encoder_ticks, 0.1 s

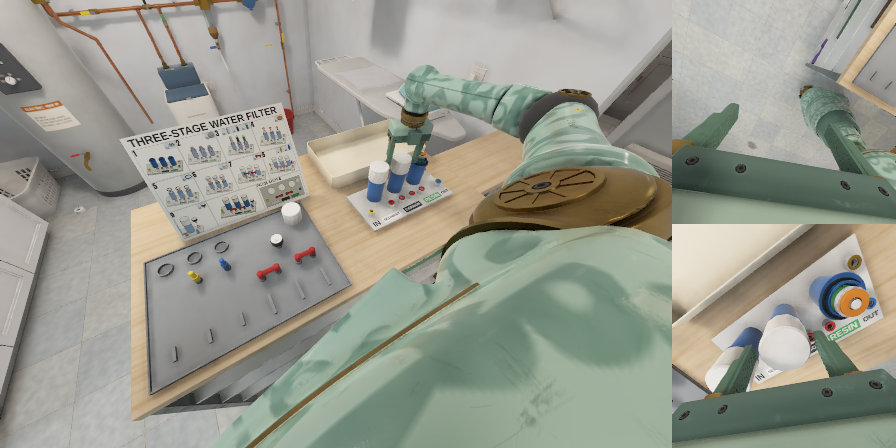R joints 49 81 -52 76 117 -100 59, 387 -609 140, -1 1 -100, -58 -82 0, 74. L joints -17 87 46 115 160 -149 87, 318 466 334, 0 0 -100, 0 -100 0, 110. Torso joints 406. Base. Head -43 52. Camera 98 -51 575, 44 -42 -79, -69 -73 0
2611,2970,1457,2908,3377,912,2714,74,1853,3043,2569,3361,3864,354,3034,110,406,0,0,2048,1555,2644

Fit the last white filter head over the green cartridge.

2641,2979,1470,2934,3402,851,2756,74,1853,3043,2570,3360,3864,353,3034,110,406,0,0,2048,1556,2644
